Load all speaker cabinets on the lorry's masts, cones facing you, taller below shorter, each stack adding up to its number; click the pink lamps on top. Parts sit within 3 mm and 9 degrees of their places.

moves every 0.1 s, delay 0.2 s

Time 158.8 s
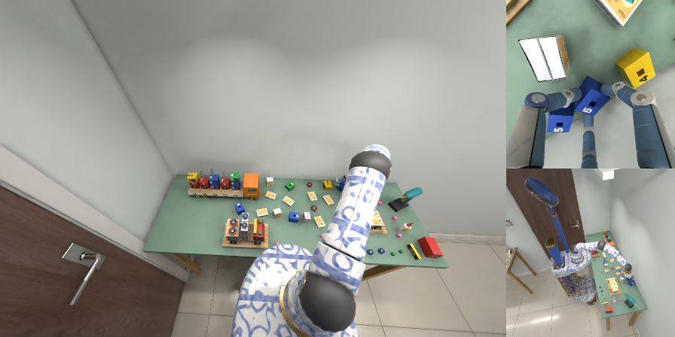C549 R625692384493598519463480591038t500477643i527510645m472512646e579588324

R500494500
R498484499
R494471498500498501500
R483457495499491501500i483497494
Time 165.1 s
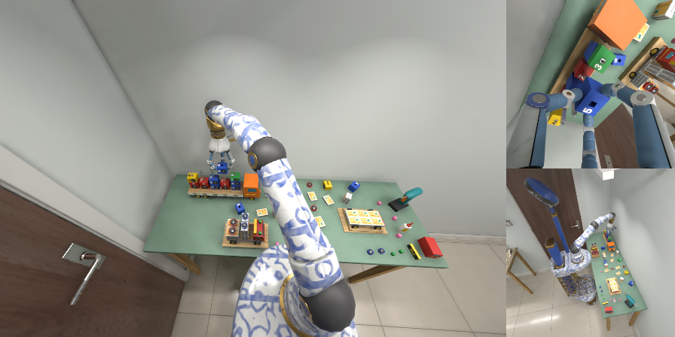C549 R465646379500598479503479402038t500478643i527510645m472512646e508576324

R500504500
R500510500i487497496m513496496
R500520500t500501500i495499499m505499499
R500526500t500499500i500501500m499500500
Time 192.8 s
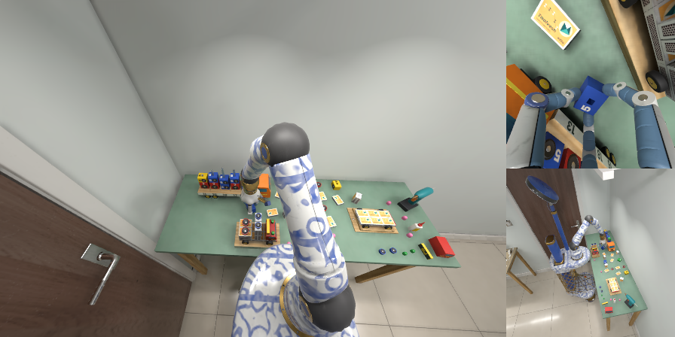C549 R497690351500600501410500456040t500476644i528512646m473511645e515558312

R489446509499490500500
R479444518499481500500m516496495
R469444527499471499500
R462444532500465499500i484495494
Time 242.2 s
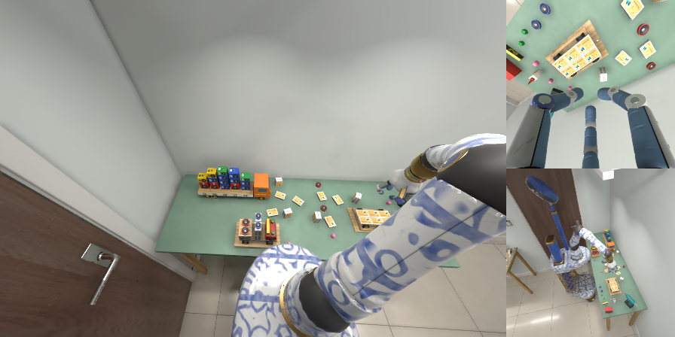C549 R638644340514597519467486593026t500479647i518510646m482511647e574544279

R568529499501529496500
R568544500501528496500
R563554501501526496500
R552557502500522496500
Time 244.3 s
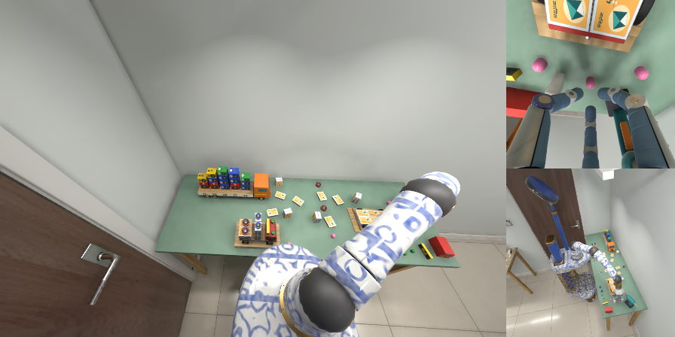C549 R687690338530595504536485592026t500479647i518511646m482511647e604591302

R500513500t500505500i496498500m505497500
R500507500t500505500
Rt500502499i499499499m502499499
Rt500505498i494496498m506496497
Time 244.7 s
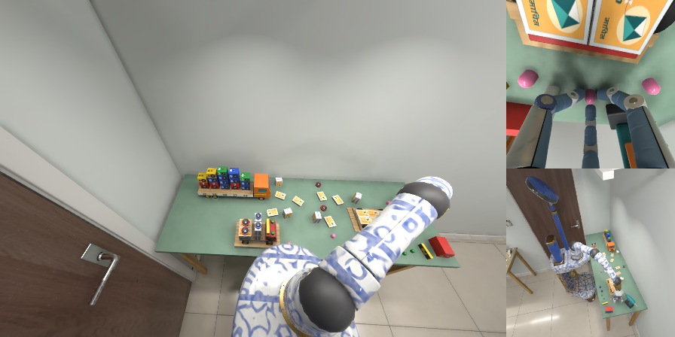C549 R686697338531595504536484592020t500482647i516509646m485509647e605595303

Rt500508497i490494496m510494495
Rt500509496i490494495m511494494
Rt500505498i494497497m506496497
hold
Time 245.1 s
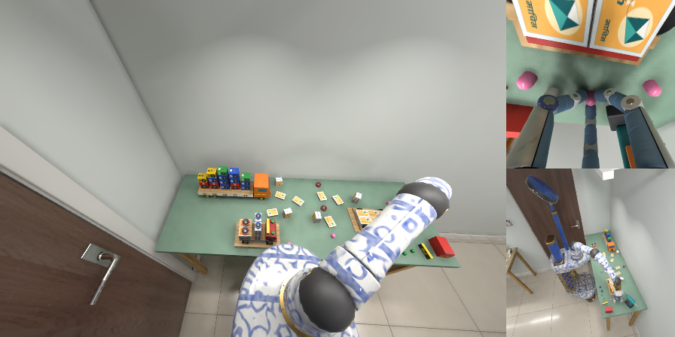C549 R686698339531595504536484592013t500486646i513507646m488507646e606596303

hold
R500496500
R500490500
R500477500
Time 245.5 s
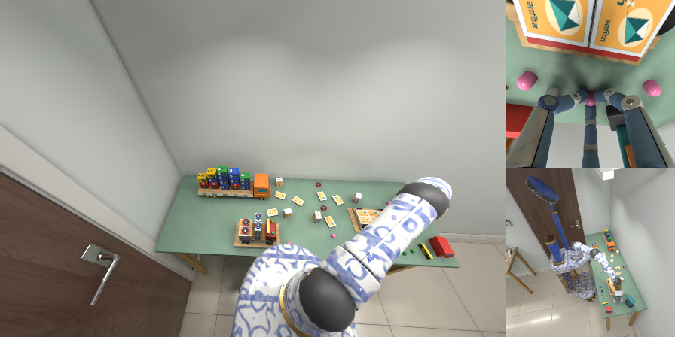C549 R686697338531595504536484592013t500485646i513507646m488507646e606596303

R500463500
R499452500
R499446500
R498448502t500506497i493496496m508495496
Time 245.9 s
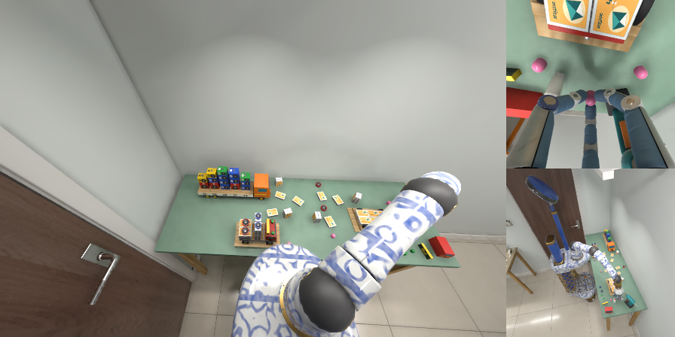C549 R686686338531595504536484592013t500485646i513507646m488507646e604590302

R494455505t500507497i492495496m509495496
R483471513i491495495m509494495
R471485522t500506497i493496496m507495496
R458496533t500505498i494497497m505496497
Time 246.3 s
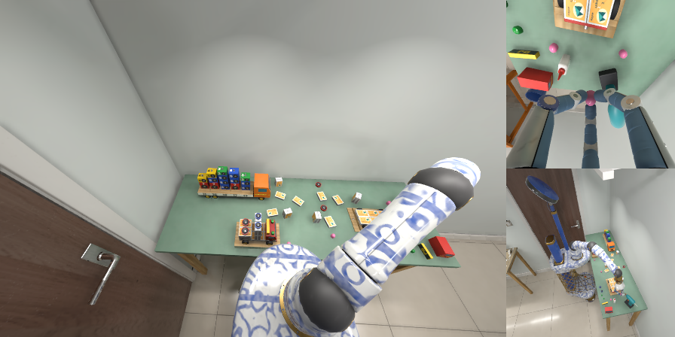C549 R684666340531595505536484592012t500486646i513507646m488507646e599578300

R451505538
R448519540499501501500
R452533538i495497497m506497497
R462546529
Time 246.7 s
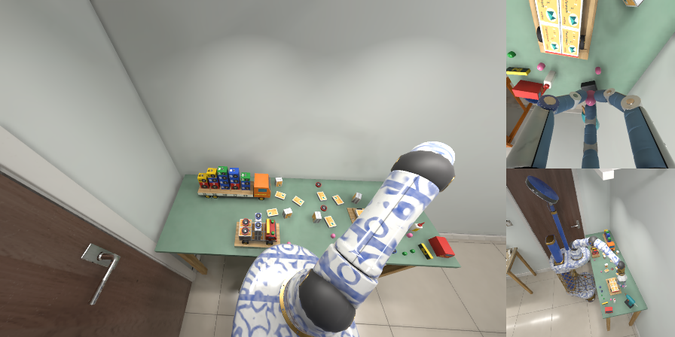C549 R667665354531595504536484592013t500485646i513507645m488507646e589571306

R474552520
R486551511
R495543504t500506497i493495496m507495496
R499528500t500507497i491495496m508494496
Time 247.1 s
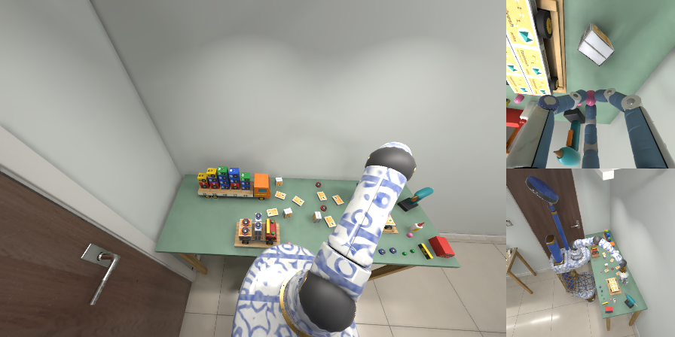C549 R652685365530595503537485592013t500486646i513508645m488507646e583578317

R500515499t500506497i493495496m507495496
Rt500505497i494497497m505496497
R500501500
hold
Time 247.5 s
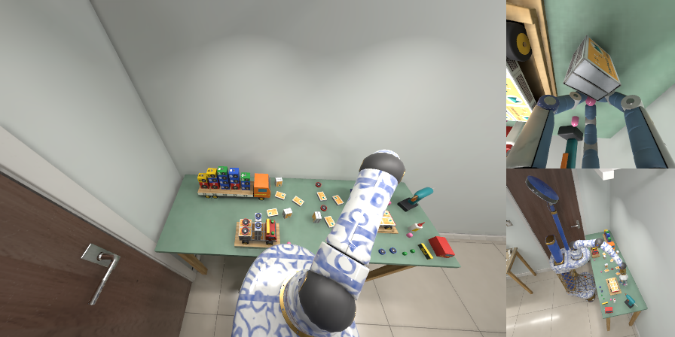C549 R651696366530595503537485592013t500486646i513507645m488507646e584586321

Rt500505498
hold
R500502500
R501504500
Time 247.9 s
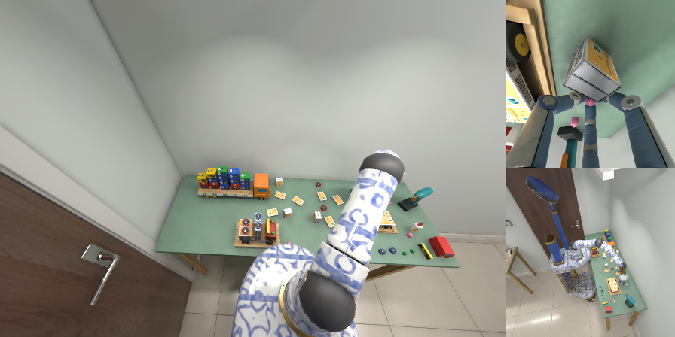C549 R651696366530595503537485592013t500485646i513507645m488507646e584587321

R501505500501499500500
R500505499
hold
R500500500
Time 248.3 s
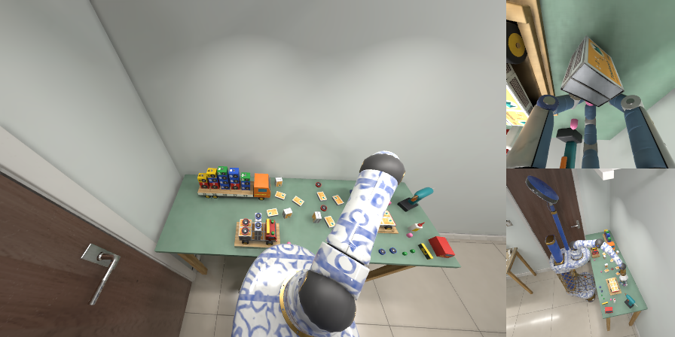C549 R652698366530595504536484592013t500485646i513507645m488507646e584587321

Rt500505498i494495497m508496497
R500500500
hold
Rm507496496
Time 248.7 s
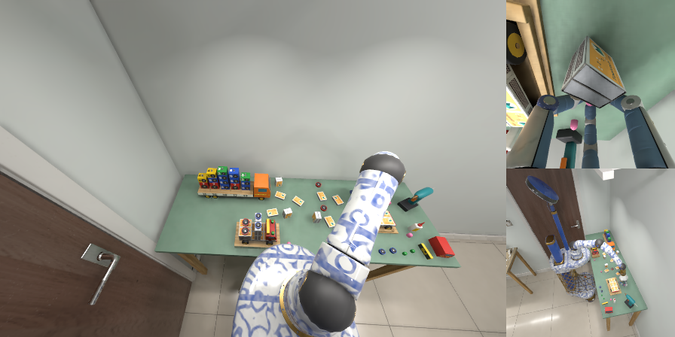C549 R652698366530595504536484592013t500486646i513507645m487507646e585587320

hold
Ri494496497
Rt500503499i497498499m503498499
Rt500499500i500501500m500500501
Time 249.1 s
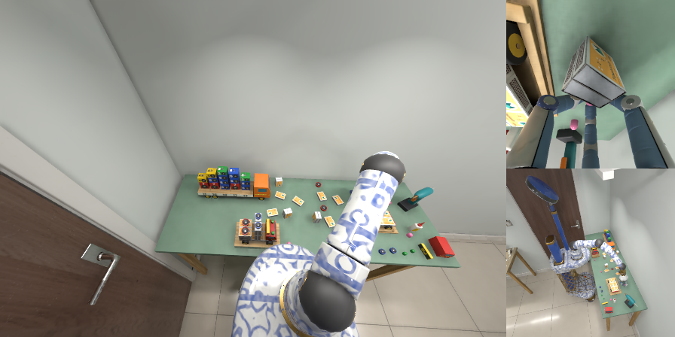C549 R652698366530595504536484592013t500485646i513507645m488507646e585587320

Ri501500500m499501500
Rt500498500i502501500m499501500
Rt500498500i502501500m498501500
Rt500496500i503502500m497502500
Rt500489501i508505501m491505500
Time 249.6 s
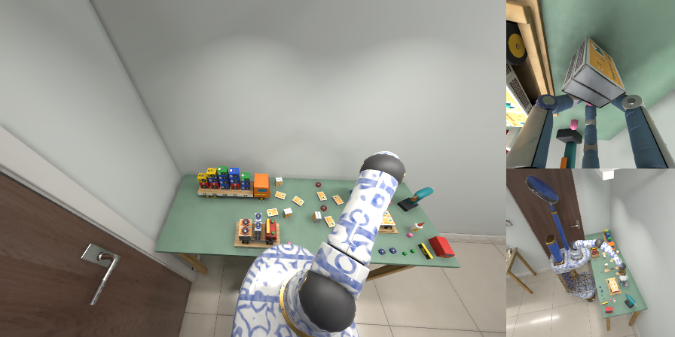C549 R652698366530595504536484592016t500484646i514508646m486508646e585587320

Rt500484501i510505501m490506500
Rt500483501i508505501
Rt500486501i507504500
Rt500489501i505503500m498501500
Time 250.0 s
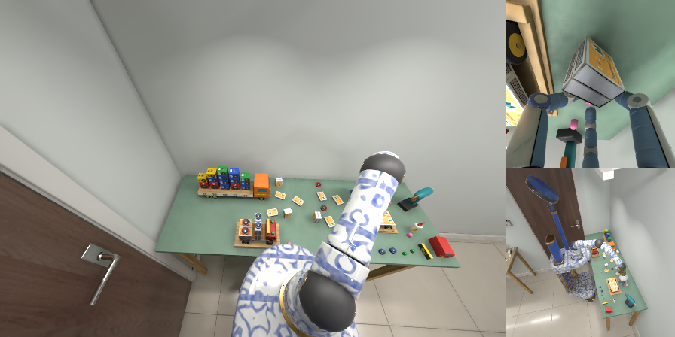C549 R652697366530595504536484592035t500474645i521513646m478513647e585587320

Ri504502500
R499501499t500499501i497498499m503498499
R499500499t500505500i491495498m508495497
R500498500t500508499i488493496m511493496
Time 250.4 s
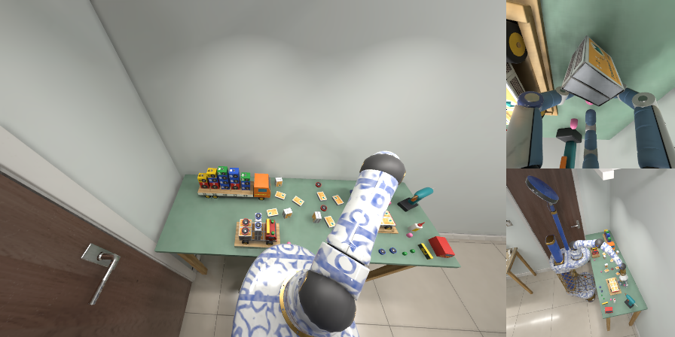C549 R652697366530595504536484592045t500467645i526516646m475515647e585587320

R500495501
R500490500t500499501i507503502m493504502
R500486499
R500488500t500497502
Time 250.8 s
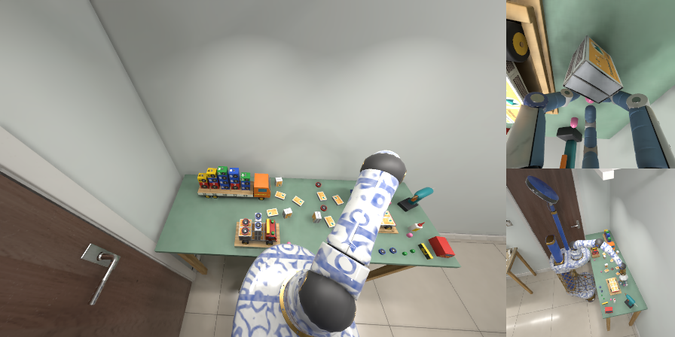C549 R651696366530595504536484592025t500474644i516509643m485509643e584587320

hold
hold
hold
R500499500
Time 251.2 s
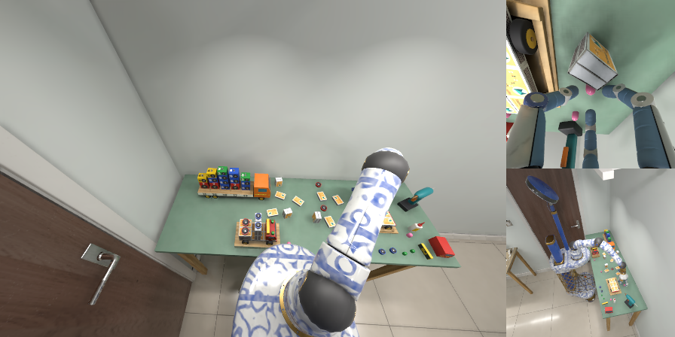C549 R651692366530595504536484592041t500471646i525514646m475514646e584584319

R500495500
R500489500t500503500i498499500m502499500
R500480499499498502500t500505500i496498500m503498500
R501476499499496504500m503498500
R502482500498490509500t500502500i498500500
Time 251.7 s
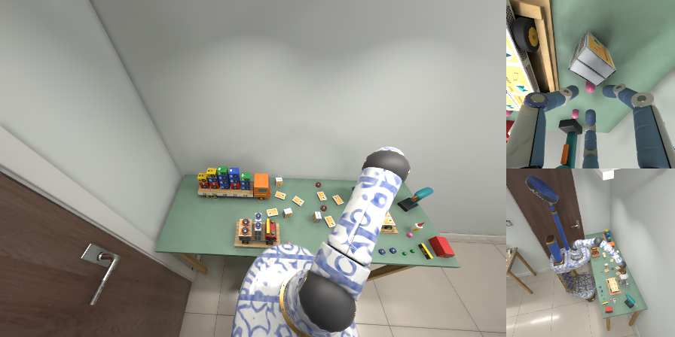C549 R651691366530595504536484592042t500471647i526514646m475514646e583582319

R502492500496484514500t500505498i494497498m506497498
R504497500494481516500t500501500i499500500m501500500
R503499500494482516500t500504499i496498499m504498499
R502500500496487511500t500498501i501501501m499501501
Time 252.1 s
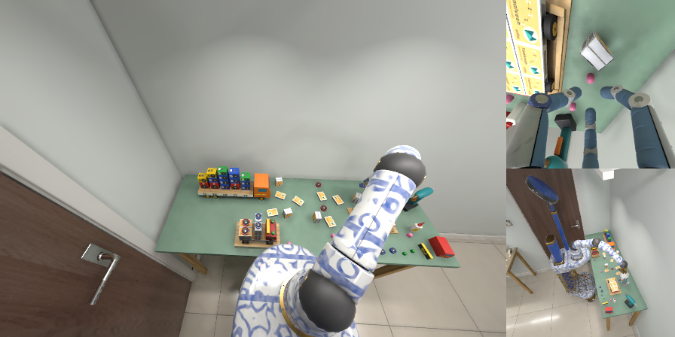C549 R652683366518598504524491597032t500477646i521512646m479512646e589581314

R501501499498493506500
Ri502501501m498501501
R500500500
R500500500500500500500
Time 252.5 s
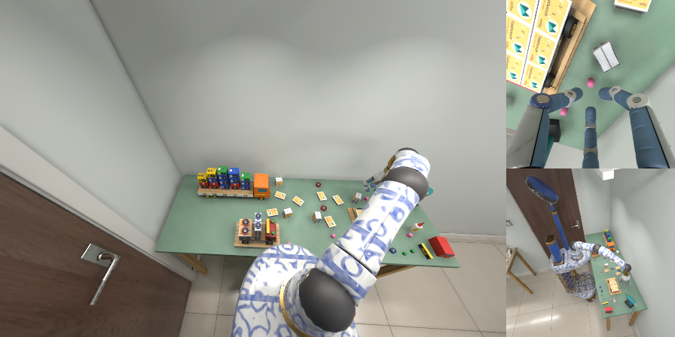C549 R652683366501600500506500600030t500477646i520512646m480512646e597592312

hold
hold
R500501501
R500504501
R500511501
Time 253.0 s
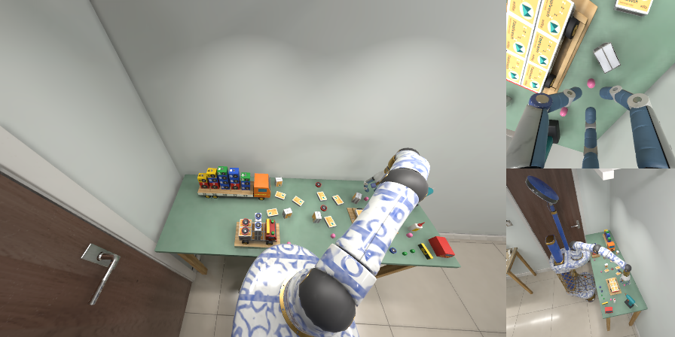C549 R652683366500600500505500600032t500476647i521512646m479512646e597593312

R500517501
R500521501
R500524500
R500523500
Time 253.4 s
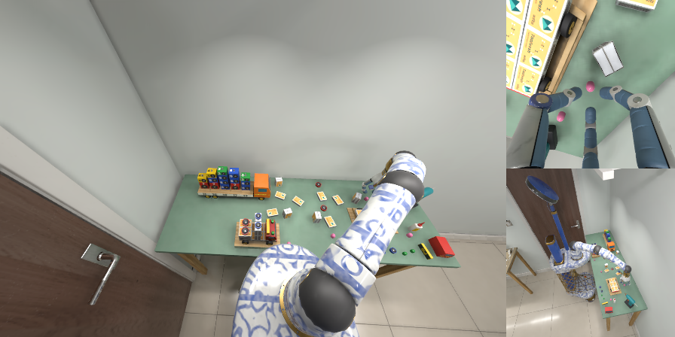C549 R652688366500600500505500600032t500476647i521512646m479512646e598596313

R500520500t500503500i498499500m502499500
R500513500t500505500i496498500m504498500
R500507500t500505500i496497500
Rt500505500i496497500m504498500
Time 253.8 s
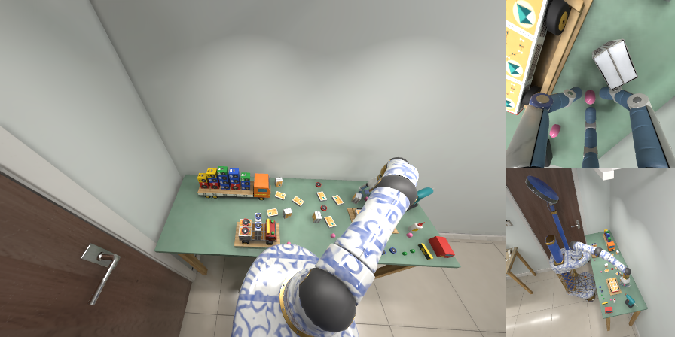C549 R652697366500600500505500600029t500478647i520512646m480512646e598602314

Rt500504500i496497500m504498500
Rt500505500i496498500m504498500
Rt500505500i496498500m504497500
Rt500505500i496498500m504497500
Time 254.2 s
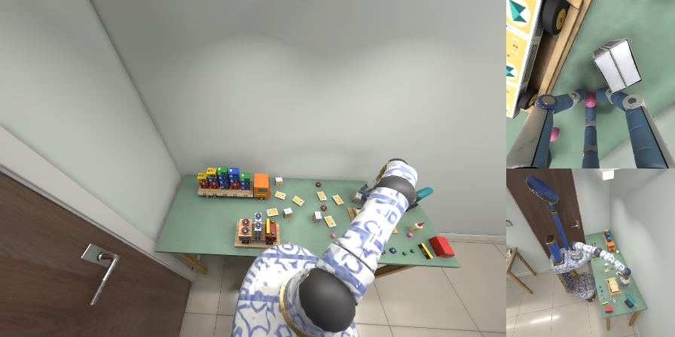C549 R652698366500600500505500600019t500483647i516509647m484509646e599603314

Rt500503498i496498498m503498498
Rt500508495i489493493m511493493
Rt500514492i482489488m518489488
Rt500515491i481489487m520489487
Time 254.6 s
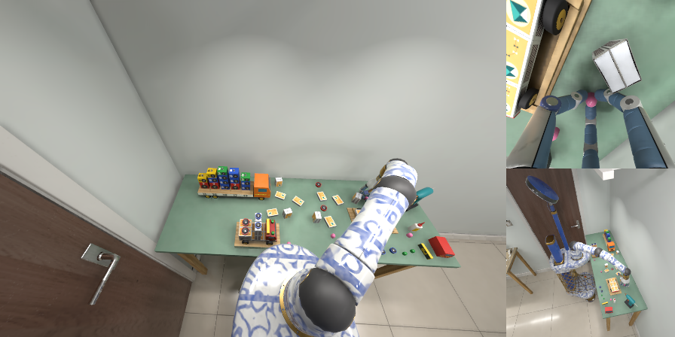C549 R652698366500600500505500600014t500486647i514508647m486508647e599603314

Rt500515492i481489488m519490488
hold
hold
R500496499
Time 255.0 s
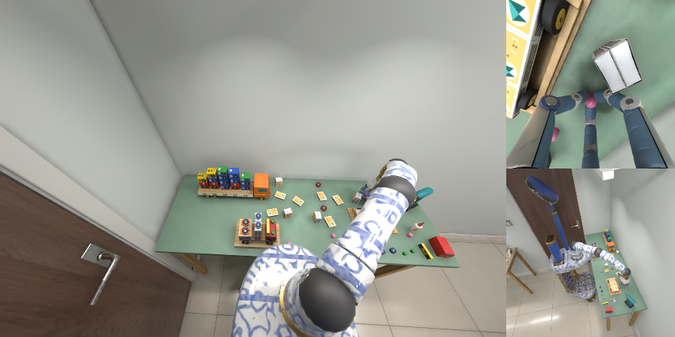C549 R652698366500600500505500600011t500487646i512507646m487507646e599603314

R500490499
R500477500
R498463501
R491451501
R482445501
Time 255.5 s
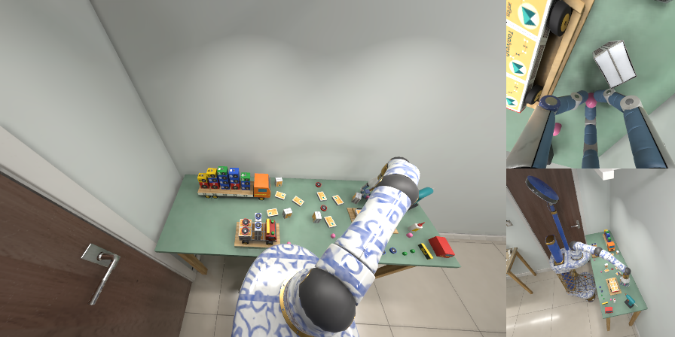C549 R652694366500600500505500600011t500487646i512507646m487507646e598599313

R465442502
R449442503
R438442504
R433443505
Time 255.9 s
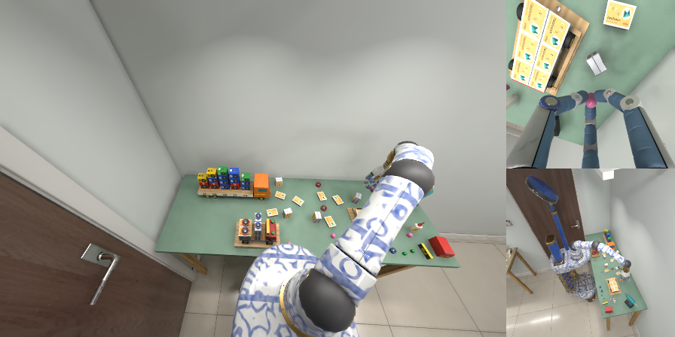C549 R644672367501600500505500600011t500487646i512507646m487507646e591580311

R432449505
R432458505
R431473505
R431487505
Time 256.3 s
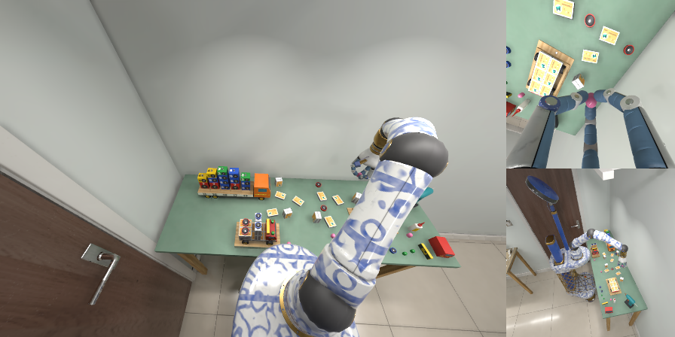C549 R618648369501600501505499600011t500487646i512507646m487507646e574558305

R432496505
R432499505
R433500505
R432500505
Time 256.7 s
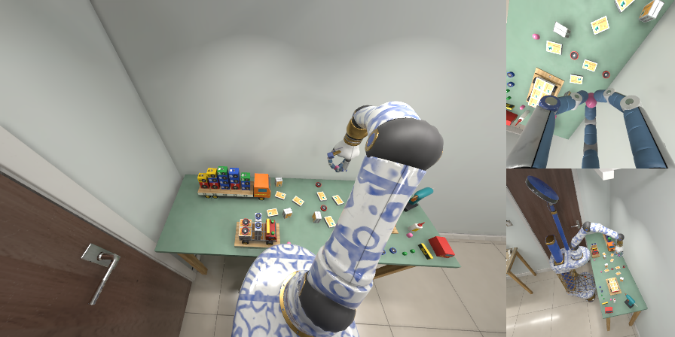C549 R588641371501600500505500600011t500487646i512507646m487507646e559548301

R432500505500500502500
R433499505i482489488m520491488
R433500505
R433500505
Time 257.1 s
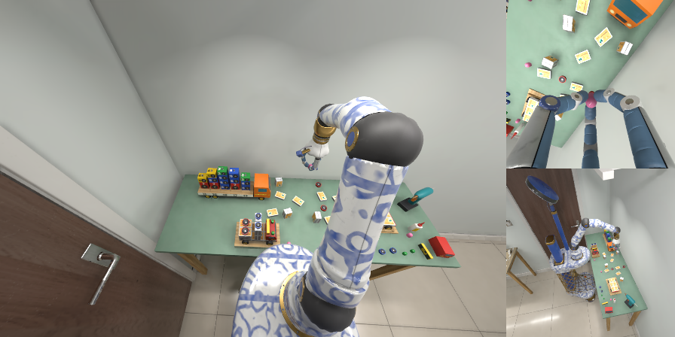C549 R563641373501600500505500600011t500487646i512507646m487507646e549545300

R434500505
R433500505
R432500504
R433499504
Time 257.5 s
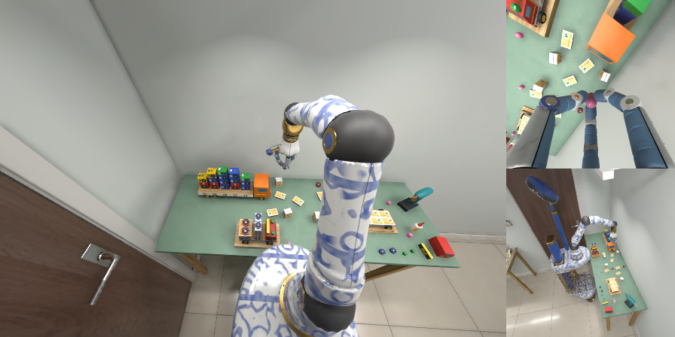C549 R532641376500600500505500600011t500487646i512507646m488508646e539545301

R434500504
R433500505
R433500505
R434500504
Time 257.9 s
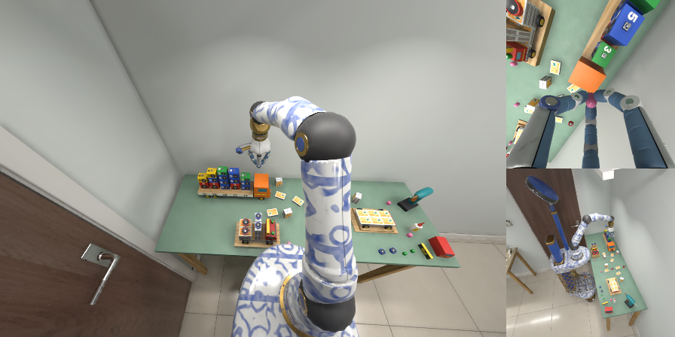C549 R503641378500600500505500600011t500487646i512507646m488508646e528549306

R441500504
R450500503
R467500502
R483500501
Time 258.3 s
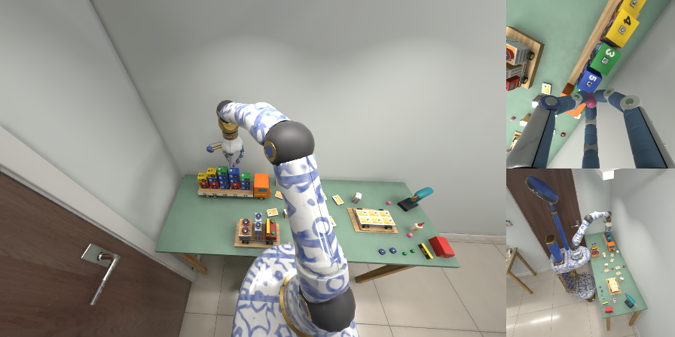C549 R476641380501600500505500600011t500487646i512507646m488508646e515558312

R494499501
hold
hold
hold
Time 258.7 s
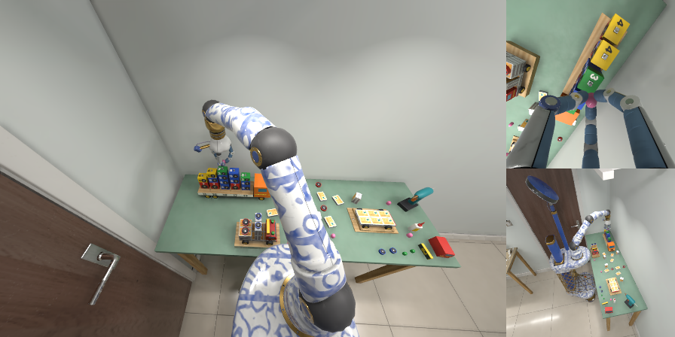C549 R466641380500600500505500600011t500487646i512507646m488508646e510562314

hold
R501501500
R500502500
R499503499
R498504498
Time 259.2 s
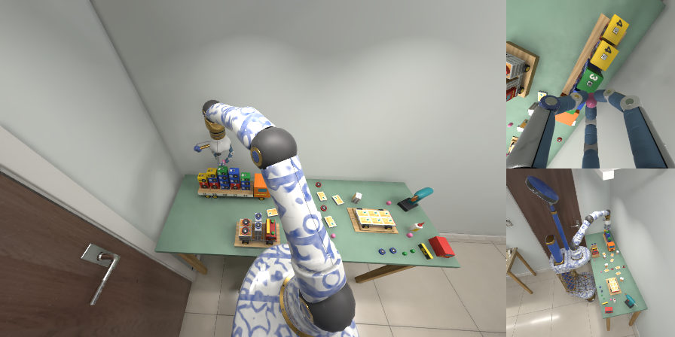C549 R466641381500600500505500600011t500487646i512507646m488508646e510562314

R498504497
R498504497
R497504497
R497504497
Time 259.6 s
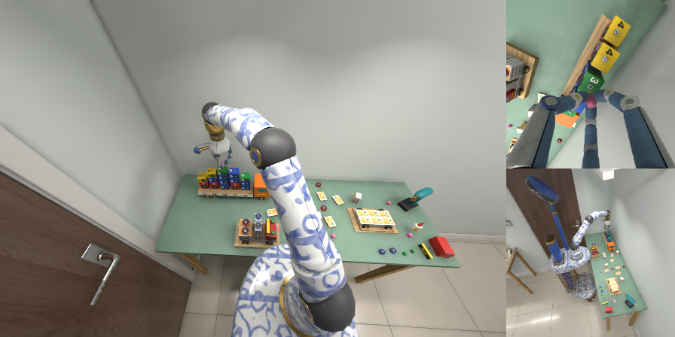C549 R465643380500600500505500600011t500487646i512507646m488508646e510562314

R498504498
R499504499
R500504500
R500504500
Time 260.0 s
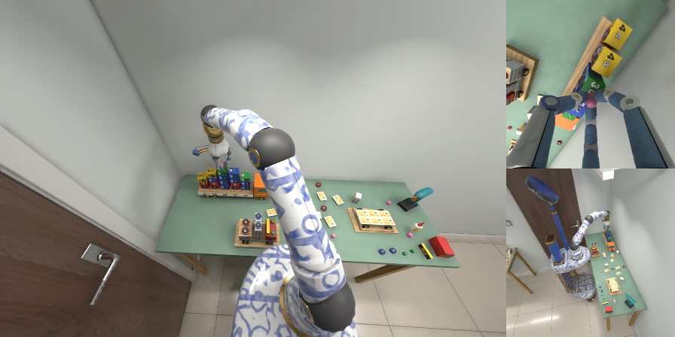C549 R464644379500600500505500600011t500487646i512507646m488508646e509562314

R501505500
R501505500
R500504500
R500504500
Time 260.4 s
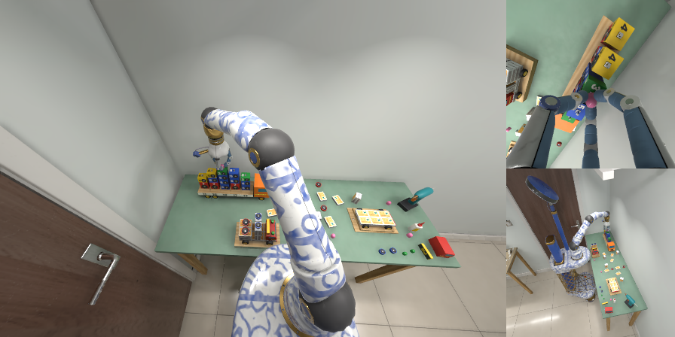C549 R464647379500600500505500600011t500487646i512507646m488508646e509563314

R500504500
hold
hold
R500501500
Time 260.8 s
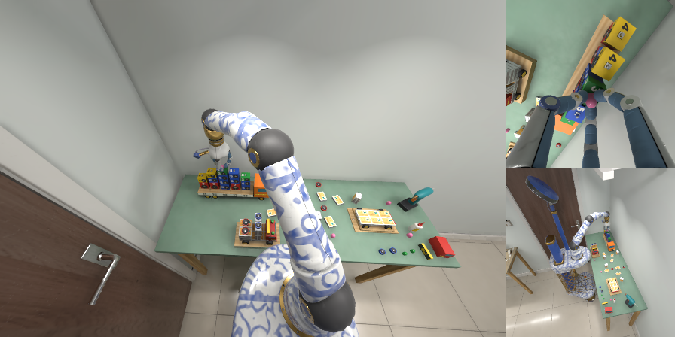C549 R464648379500600500505500600011t500488646i513507646m488508646e509563314

R501503500t500514493i481490488m519489488
R501505500
R500507500
R500509500
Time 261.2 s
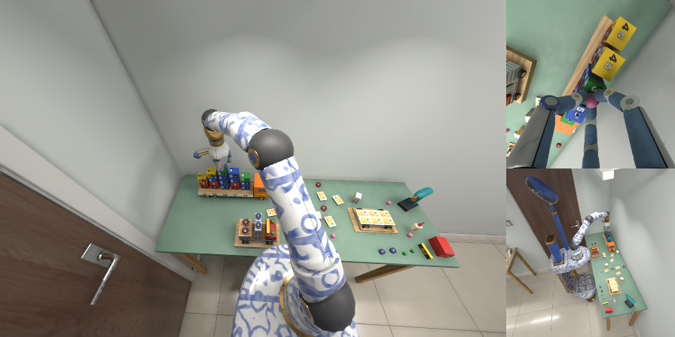C549 R464648379500600500505500600011t500488646i513507646m488508645e509563314

R500511500
R500512500
R501514501
R501516501
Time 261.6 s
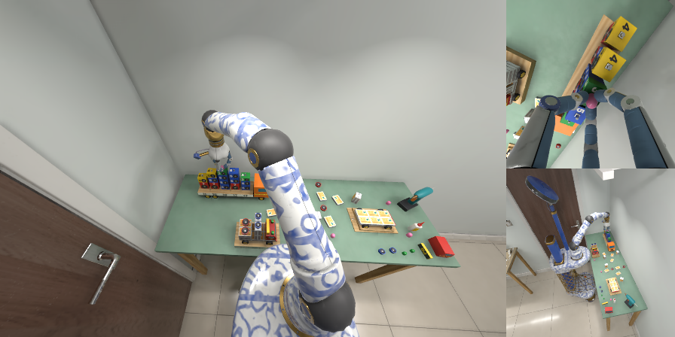C549 R464649379500600501505499600011t500488645i513507645m488508645e508563315

R499501502500500500500
R500501501
R500502501500500500500
hold
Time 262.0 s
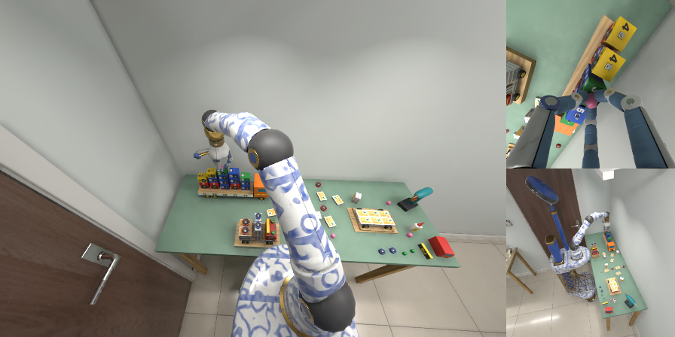C549 R464648379500600500505500600011t500487646i513507645m488507645e509563314

Rt500515492i481490489m518490489
R500502500
Rt500513493i483491491m516491491
R500501500t500506497i492496496m508496496
R501499500t500499500i500499500m500499500
R501499500t500499500i501500500m499500500
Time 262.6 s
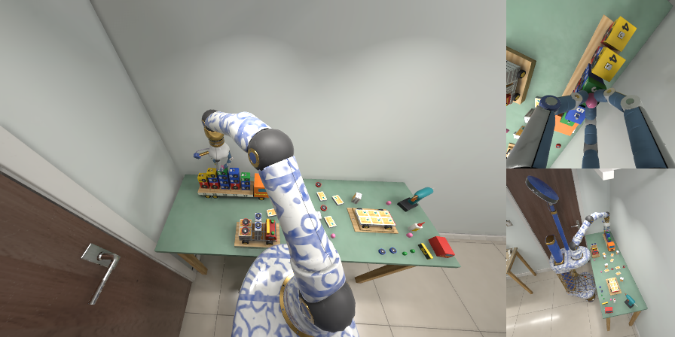C549 R464648379500600500505500600012t500487646i513507646m488507645e509563314

Rt500498500i501501500m499501500
Ri501501499m498501499
Rt500497499i502501499m497502499
Rt500498500i502501499m498501500
Rt500498500m499500500
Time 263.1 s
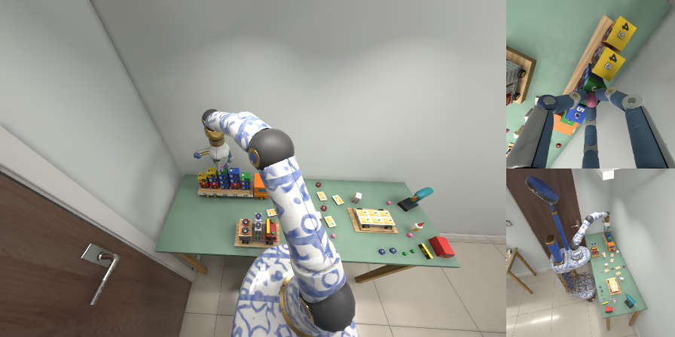C549 R464648379500600500505500600017t500485646i515508646m486509645e509563314

Rt500497501i501501501m499500501
Rm499501501
Rm498501501
Rt500498501
Rt500499500i500501500
R500496500
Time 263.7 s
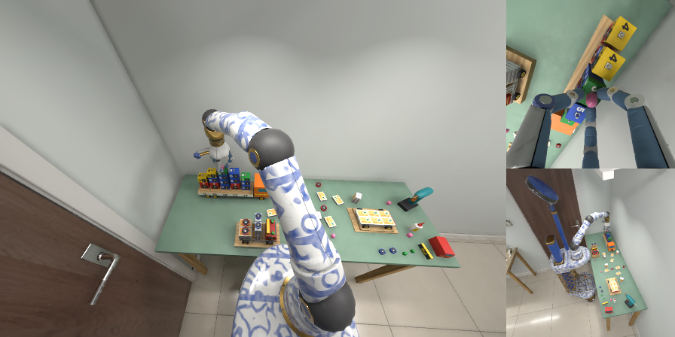C549 R464648379500600500505500600024t500480647i518510646m483510646e509563314

R500491500
R502481499
R507472497t500498500i502501500m498501500
R521472494500502500500t500496500i503502500m497502500
R537481490499504500500
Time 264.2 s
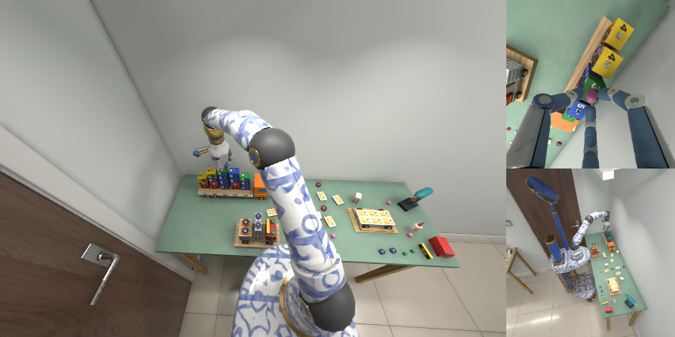C549 R464644379500600500505500600025t500479646i518511646m482510646e509562313

R551490486499505500500
R559496484499505499500
R563499482500506499500
R565500482500506500500
